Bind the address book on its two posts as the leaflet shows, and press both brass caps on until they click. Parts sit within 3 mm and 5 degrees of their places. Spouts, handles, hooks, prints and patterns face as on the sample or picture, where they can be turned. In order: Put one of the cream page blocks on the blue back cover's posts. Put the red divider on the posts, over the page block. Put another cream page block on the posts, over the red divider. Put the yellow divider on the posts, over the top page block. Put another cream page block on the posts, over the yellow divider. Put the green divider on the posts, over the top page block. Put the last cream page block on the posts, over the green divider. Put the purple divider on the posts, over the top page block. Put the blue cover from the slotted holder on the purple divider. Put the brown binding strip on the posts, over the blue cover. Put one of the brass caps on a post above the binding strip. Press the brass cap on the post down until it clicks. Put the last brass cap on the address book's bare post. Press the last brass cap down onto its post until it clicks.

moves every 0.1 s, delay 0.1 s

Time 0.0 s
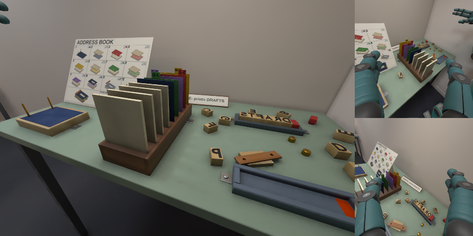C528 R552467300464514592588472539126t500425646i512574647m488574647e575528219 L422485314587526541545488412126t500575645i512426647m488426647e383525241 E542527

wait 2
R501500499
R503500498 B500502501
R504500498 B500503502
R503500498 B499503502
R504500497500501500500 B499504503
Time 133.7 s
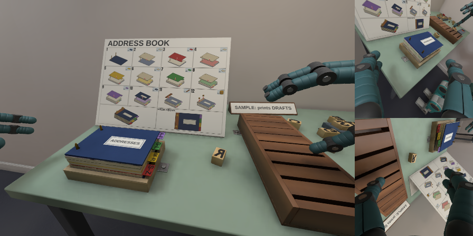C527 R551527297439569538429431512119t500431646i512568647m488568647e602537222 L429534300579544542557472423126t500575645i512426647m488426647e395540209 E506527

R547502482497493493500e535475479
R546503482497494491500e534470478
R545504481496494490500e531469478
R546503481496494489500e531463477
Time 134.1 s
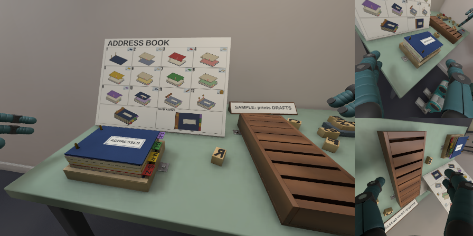C527 R572528289442577528421438507119t500431646i512568647m488568647e618525212 L429534300579544542557472423126t500575645i512426647m488426647e395540209 E506527

R546505481496494488500e526464478
R546505481496494487500e524461477
R545504480496494486500e519463479
R545505479496494486500e513471481
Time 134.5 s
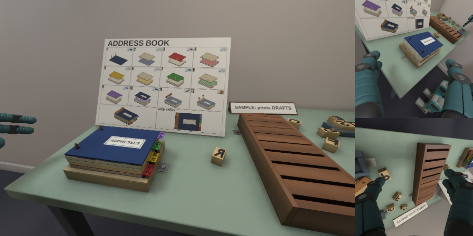C527 R592531281454587519412453502119t500431646i512568647m488568647e630509202 L429534300579544542557472423126t500575645i512426647m488426647e395540209 E506527

R546506480496494486500e512468480
R545506480496494486500e510469481
R545504479497494486500e506476482
R545506478497494486500
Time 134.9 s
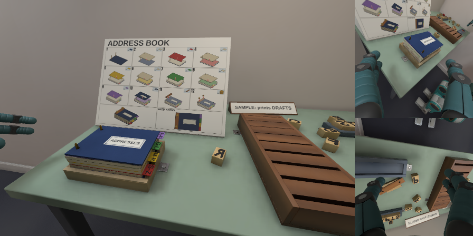C527 R612533271472595510404472496119t500431646i512568647m488568647e635496194 L429534300579544542557472423126t500575645i512426647m488426647e395540209 E506527

R545506479497494487500
R545505479497494488500
R544506479496494489500
R538506482497494491500
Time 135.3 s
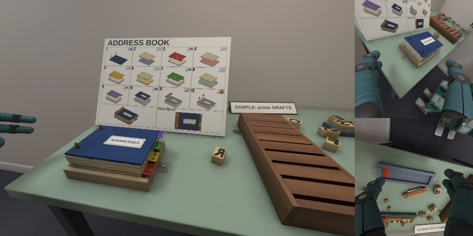C527 R630535263488599505401488489119t500431646i512568647m488568647e635490186 L429533300579544542557472423126t500575645i512426647m488426647e395540209 E506527

R527504487498496494500
R517503492499498496500
R508501497499499498500
hold
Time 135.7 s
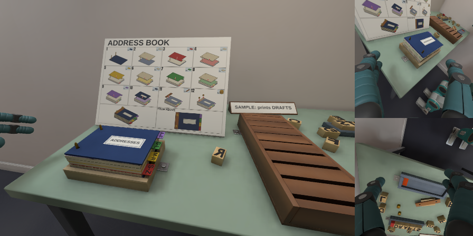C527 R645537255499600501402499481119t500431646i512568647m488568647e635488182 L429533300579544542557472423126t500575645i512426647m488426647e395540209 E506527

R499500500
hold
B501500503
B503502515
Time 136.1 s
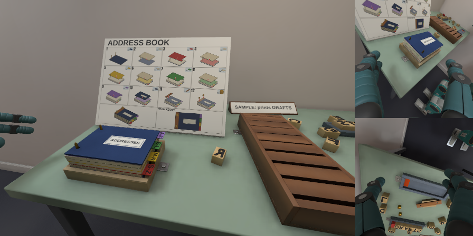C527 R646537255499600500402500481119t500431646i512568647m488568647e635488182 L429533300579544542557472423126t500575645i512426647m488426647e395540209 E506527

B505505533
B508508549
B509509557
B509509556
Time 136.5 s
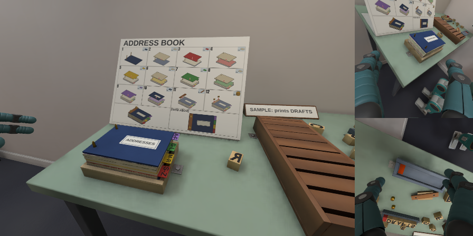C526 R642538260499600500403499478119t500431646i512568647m488568647e634488187 L424534297577544545560472425126t500575645i512426647m488426647e393541205 E506527

B508508548
B506505533
B502502515
hold
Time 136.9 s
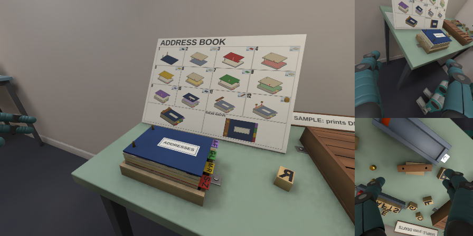C527 R646541258500600500402500479119t500431646i512568647m488568647e637492185 L428537299578544544558472424126t500575645i512426647m488426647e397544208 E506527

hold
hold
hold
hold
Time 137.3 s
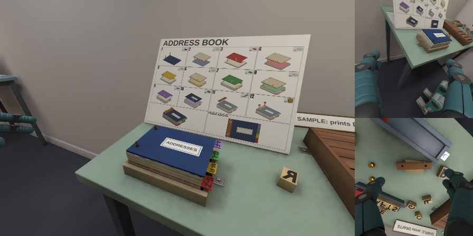C527 R647541257499600500402500480119t500431646i512568647m488568647e637492184 L429537299579544543558472423126t500575645i512426647m488426647e397544209 E506527

hold
hold
R500500500500510500500
R500501500500521500500
R500501500500534500500e500498498
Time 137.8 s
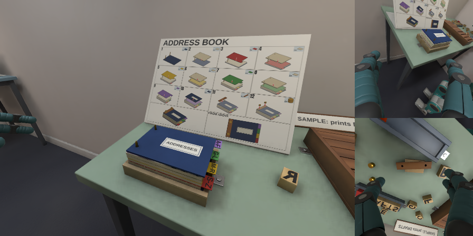C527 R647541257499600500401500486119t500431646i512568647m488568647e637492184 L429537299579544543558472423126t500575645i512426647m488426647e397544208 E506527

R500502499500543500500e501493498
R501502499500547500500
R501502499501548501500
R500501499501548500500
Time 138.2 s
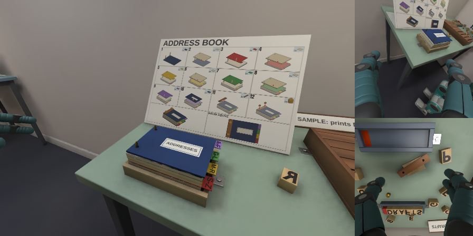C527 R647542256500600500410500543119t500431646i512568647m488568647e637491183 L429538299579544543558472423126t500575645i512426647m488426647e397544208 E506527

R500502499500548500500e499504499
R500502500500547500500e501494498
R500502499500547501500
R501502499500548501500
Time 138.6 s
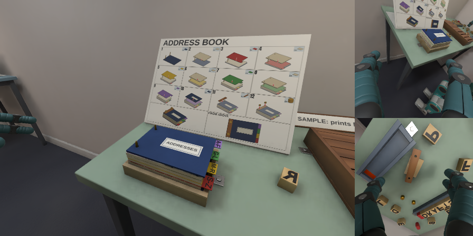C527 R647543256500600500460500591119t500431646i512568647m488568647e637492183 L429537299579544543558472423126t500575645i512426647m488426647e397544208 E506527

R501503499500548500500
R500501499500548500500e499504499
R499501499501548500500e501493497
R500502500501548500500
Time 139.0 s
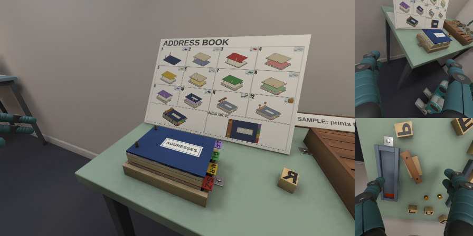C527 R647544256499600500529500596119t500431646i512568647m488568647e636495183 L429538299579544543558472423126t500575645i512426647m488426647e397544208 E506527

R501502500500548500500
R501502499500548501500
R500501499500546500500e499504500
R500501499500538500500e501494498
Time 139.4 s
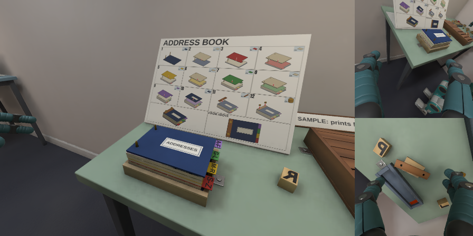C527 R647545255499600500585501553119t500431646i512568647m488568647e636495183 L429537299579544543558472423126t500575645i512426647m488426647e397544208 E506527

R500501499500527500500e502489497
R500501500500515500500
hold
hold
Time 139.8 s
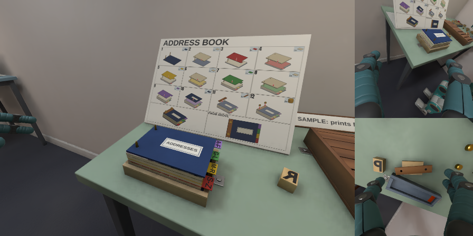C527 R647545255499600500599501513119t500431646i512568647m488568647e636493182 L429537299579544543558472423126t500575645i512426647m488426647e397544208 E506527

hold
R500511500t500503500i500499500m500499500
R500523500501499500500t500507501i500495501m500495501
R500527500t500502500i500498500m500498500
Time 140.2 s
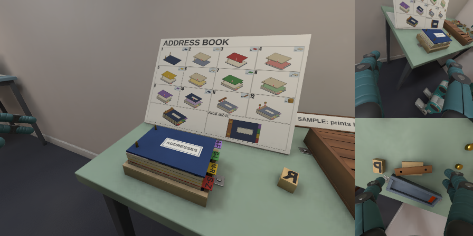C527 R647547255500600500599500513118t500432646i512567647m488568647e636493182 L429537299579544543558472423126t500575645i512426647m488426647e397544208 E506527

R500524500t500506501i500495501m500495501
R500519501t500497499i500501499m500501499
R500514501
R500508500
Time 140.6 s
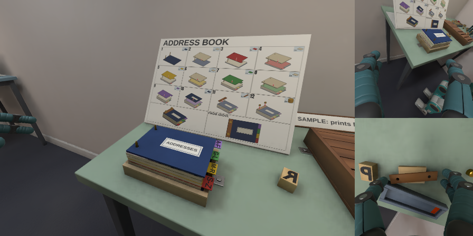C527 R647557255499600501599500513109t500437646i512563647m488563647e635498182 L429537299579544543558472423126t500575645i512426647m488426647e397544208 E506527

hold
Ri500501500
hold
Rt500505500i500495500m500495500
Rt500506500m500494500
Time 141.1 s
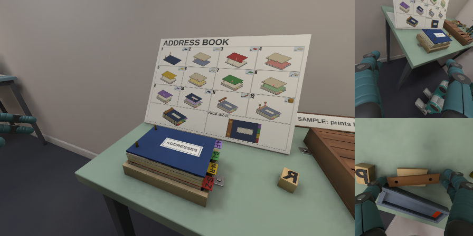C527 R647559255500600501599500513115t500433645i512566646m488565646e635499182 L429537299579544543558472423126t500575645i512426647m488426647e397544208 E506527

Ri500494500m500494500
Ri500495500m500495500
Rt500501500
Rt500499501m500498501
Rt500503502i500496501m500496501
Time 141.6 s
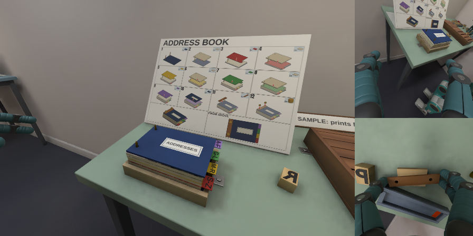C527 R647559255500600501599500513103t500438645i512558646m488559646e635499182 L429537299579544543558472423126t500575645i512426647m488426647e397544208 E506527

Rt500506502i500495501m500495501
hold
Rt500508500i500494500m500494500
hold
Ri500494501
Rt500507501i500495501
R499499500t500505501i500496501m500495501
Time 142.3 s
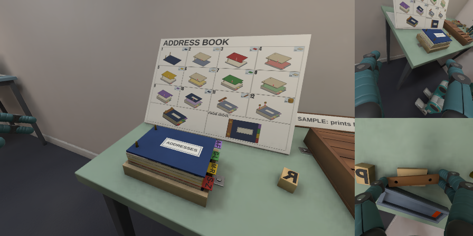C527 R647559255500600501599500513101t500439645i512556646m488557646e635499182 L429537299579544543558472423126t500575645i512426647m488426647e397544208 E506527

R499495500t500504501m500496501
R499490500i500497501
R497482502500498500500
R493474504500495501500t500507501i500496500
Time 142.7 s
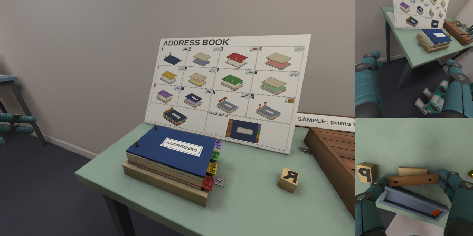C527 R647557255500600501599500513102t500438646i512556647m488557647e635498182 L429537299579544543558472423126t500575645i512426647m488426647e397544208 E506527

R483473508500492502500t500508501i500495500m500495500
R473476512500490502500t500509501i500494500m500494500
R465483516500490502500m500493501
R460489517501491502500t500507501m500494501
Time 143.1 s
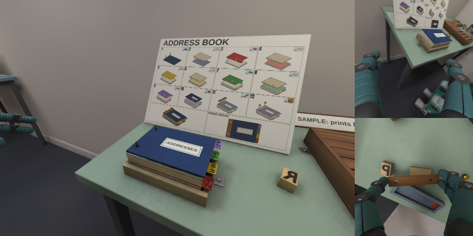C527 R640546259498600501597502524101t500439646i512556647m488557646e637494184 L429537299579544543558472423126t500575645i512426647m488426647e397544208 E506527

R455494518501492501500t500506501i500495501m500495501
R453496518500492500500t500505501i500496501
R452497518500492501500m500496500
R451497519501492501500i500496500
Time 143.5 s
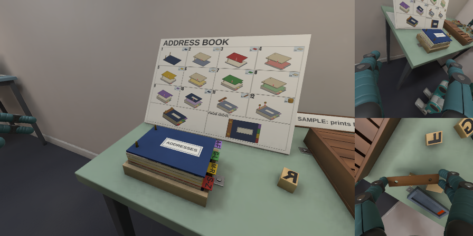C527 R621543267497600501593503537101t500439646i512556647m488557646e639492194 L429537299579544543558472423126t500575645i512426647m488426647e397544208 E506527

R453497518501492500500t500507501i500495500m500494501
R455497517501493500500
R456498516501493500500t500506501m500495501
R456498516501493500500t500505500i500497500m500496500e494506541
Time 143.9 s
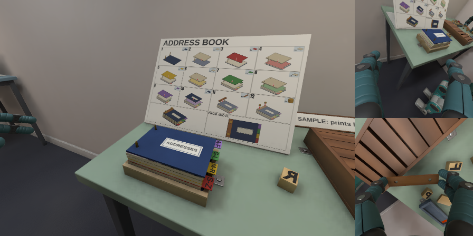C527 R600541274497600502588502547101t500438646i512556647m488557646e639492209 L429537299579544543558472423126t500575645i512426647m488426647e397544208 E506527

R456498516500494501500e491506543
R456498516500494501500e488504544
R455499516501493500500t500504501m500497501e485502546
R455500516501493500500t500503501i500497501e482502546
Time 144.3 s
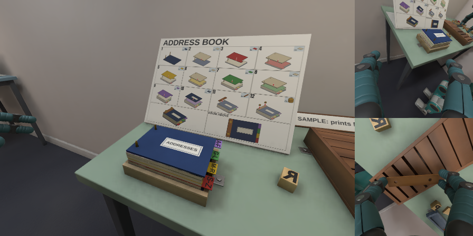C527 R581540281497600502583502556101t500438645i512556646m488557646e635495228 L429537299579544543558472423126t500575645i512426647m488426647e397544209 E506527

R454500516500493500500i500498501e479500547
R454499516500493500500m500497500e476496546
R455500516500494500500t500506501i500496500m500496500e473497544
R455499515500494500500t500509501i500495500m500494500e471496541
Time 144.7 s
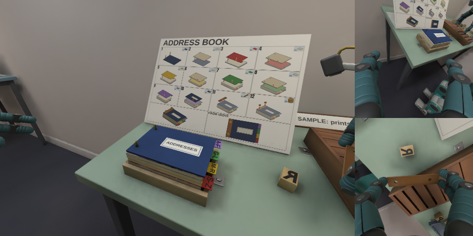C527 R561540288498600502576500565102t500438645i512557647m488557647e626495248 L429537299579544543558472423126t500575645i512426647m488426647e397544208 E506527

R455499515500493500500i500495500e469495539
R456498515500493500500t500507501e466498535
R456498514500493500500t500506501m500495501e465496533
R456496514501493500500t500504501i500497501m500496501e465489531
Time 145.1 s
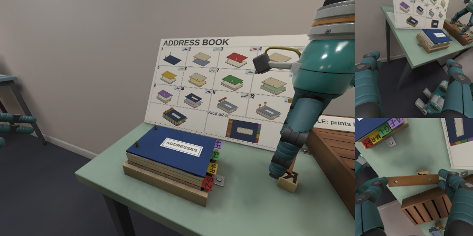C527 R542540294499600501569500572101t500439645i512556646m488557646e611494265 L429537299579544543558472423126t500575645i512426647m488426647e397544208 E506527

R457497514500493500500e463492528
R457496514500493500500t500503500i500497500m500497500
R457496513500493500500t500505500m500496500
R457496514500493500500t500507501i500496500m500495500
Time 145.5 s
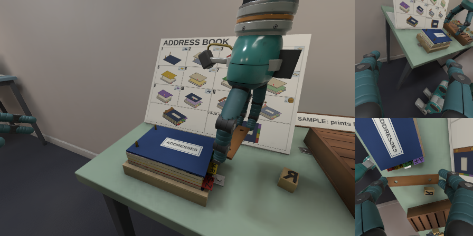C527 R523538300499600501561500579102t500438645i512556647m488557646e595491278 L429537299579544543558472423126t500575645i512426647m488426647e397544208 E506527

R457496514500493500500t500506501
R456495514500493500500t500504501i500497501m500496501
R454494514500492500500m500497501
R453494514500492500500t500503501
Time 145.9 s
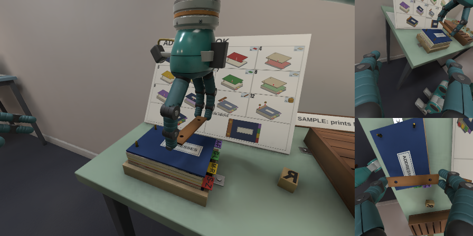C527 R504536306500600500552500585101t500438645i512556646m488557646e576489285 L429537299579544543558472423126t500575645i512426647m488426647e397544208 E506527

R456496513501493500500
R463499511501494501500t500506501m500496500
R477502507500496501500t500508501i500496500m500495500
R490504504t500509501i500495500
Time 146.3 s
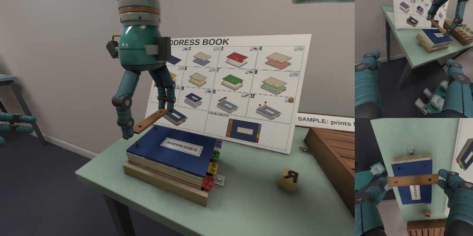C527 R485535311500600500543500590102t500438645i512556647m488557646e557486288 L429537299579544543558472423126t500575645i512426647m488426647e397544208 E506527

R497503502t500507501
R500501500501500500500t500506501i500496500
Rt500504501i500497501m500496501
hold
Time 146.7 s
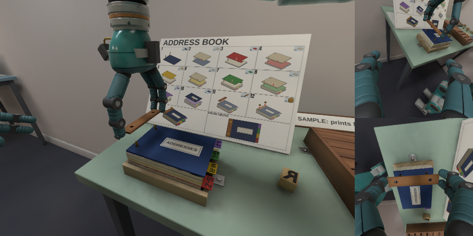C527 R482536312500600500541500591101t500439645i512556646m488557646e553486287 L429537299579544543558472423126t500575645i512426647m488426647e397544208 E506527

R500501500t500503500i500498500
R501504500500499501500t500504501i500497500
R501508500t500507501i500496500m500495500
R502509499501499502500t500506501e506503500
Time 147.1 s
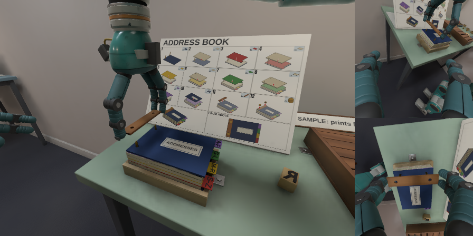C527 R483537312500600501541499591102t500438645i512556647m488557646e554486287 L429537299579544543558472423126t500575645i512426647m488426647e397544208 E506527

R502509499501499502500
R502509499t500505501m500496501
R500509500t500504501i500498501m500497501
R500508500i500498500
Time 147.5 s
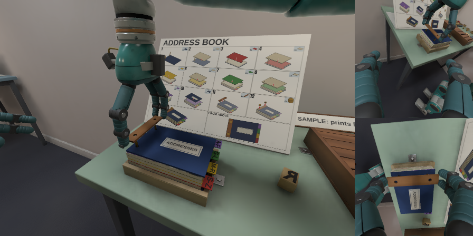C527 R483541312497600502540500592101t500438645i512556646m488557646e556488287 L429537299579544543558472423126t500575645i512426647m488426647e397544208 E506527

R500508500t500503500
R500508500t500507501i500496500m500495500
R500507500
R500505500t500506501
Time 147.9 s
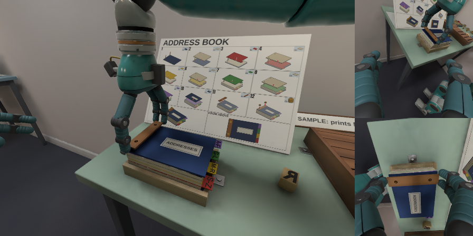C527 R483544312497600502540499592101t500438645i512556646m488557646e556490287 L429537299579544543558472423126t500575645i512426647m488426647e397544208 E506527

R500503500t500504501i500497501m500497501
Rt500501500i500499500m500499500
Rt500499500i500501500m500501500
Rt500498500i500502500m500502500
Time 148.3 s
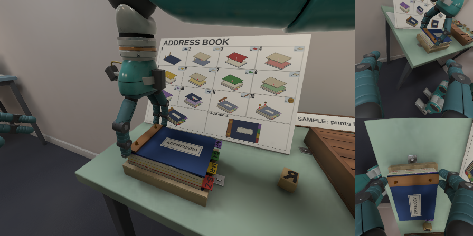C527 R483546312497600502540500592102t500438645i512557646m488558646e556491286 L429537299579544543558472423126t500575645i512426647m488426647e397544208 E506527

Rt500497500i500503500m500503500
Rt500496500i500504500m500504500
Rt500498500i500506500m500505500
hold
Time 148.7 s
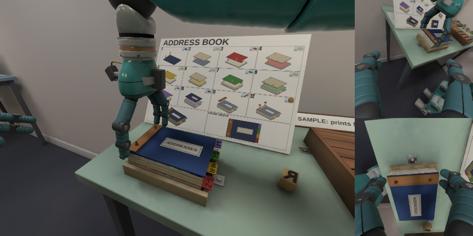C527 R483546312497600502540500592110t500434645i512560647m488561646e556491286 L429537299579544543558472423126t500575645i512426647m488426647e397544208 E506527

Rt500501500
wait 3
R500495500
R500490500
R504484499500499500500
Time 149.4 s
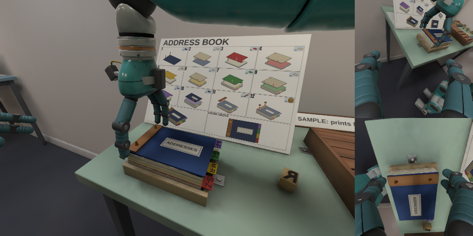C527 R483545312497600502540500592113t500434645i512564647m488564646e556491286 L429537299579544543558472423126t500575645i512426647m488426647e397544208 E506527

R510481498t500506500i500496500m500495500
R523483495t500513500i500488500m500487500
R534489492t500512500i500488500m500487500
R543495490500499499500t500508500i500488500m500487500
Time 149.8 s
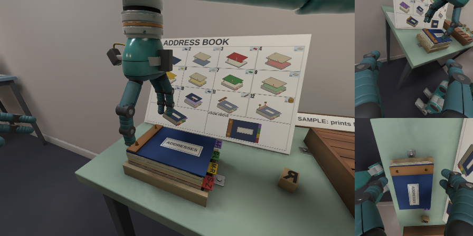C527 R488538311497600502539499592102t500440645i512559647m488559646e562488287 L429537299579544543558472423126t500575645i512426647m488426647e397544208 E506527

R546497490t500504500i500488500m500487500e545499493
R546498489499499500500t500504500i500488500m500487500e545498490
R545499488499499500500t500506500i500488500m500488500
R545500488499498499500t500508500i500488500m500488500
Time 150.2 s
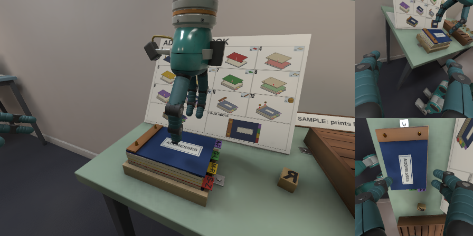C527 R507536307497600502538499592077t500449645i512544647m488542646e581488284 L429537299579544543558472423126t500575645i512426647m488426647e397544208 E506527

R546501489t500509500i500488500m500488500
R545502489t500509500i500488500m500488500
R545503488500499500500t500512500i500488500m500488500
R545503488500498500500t500512500i500489500m500495500
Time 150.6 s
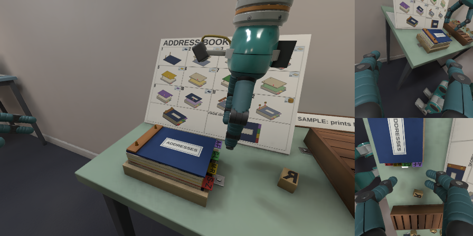C527 R527536302498600501536499593053t500459645i512530647m488528646e599488276 L429537299579544543558472423126t500575645i512426647m488426647e397544208 E506527

R545503488t500512500i500495500m500495500
R544503488499499499500t500512500i500496500m500497500
R544504488t500501500m500499500
R544504488500499499500t500503499i500495499m500495499
